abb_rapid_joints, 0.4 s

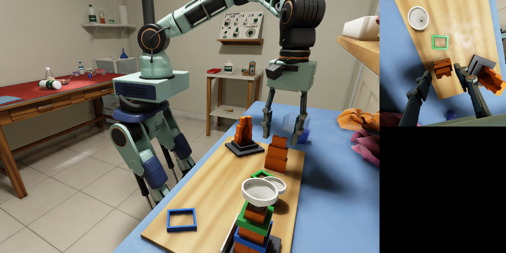R joints -19 61 -67 90 59 69 39, 537 -202 124, -1 -1 -100, -99 15 1, 58. Torso joints 376. Camera 547 -771 369, -40 83 -39, 90 43 -2
MoveAbsJ [-18.8,61.5,-66.6,90.0,58.6,69.3,39.5], vmax, fine, tool0;
g_MoveTo 57.6;
Set_torso [375.5];

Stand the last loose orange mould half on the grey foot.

MoveAbsJ [-18.3,62.3,-65.4,90.4,59.4,67.9,38.9], vmax, fine, tool0;
